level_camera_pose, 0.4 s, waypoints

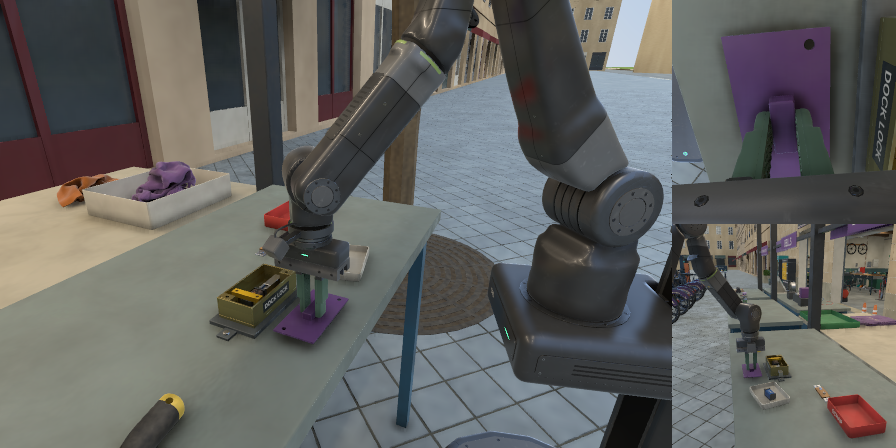R -37 374 551, 0 100 0, -90 0 43, 17. Base. Camera 404, 0 38 93, 100 0 0
R491593388500600500410500543017 B500500500

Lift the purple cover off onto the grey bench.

R491597388500600500410500543000
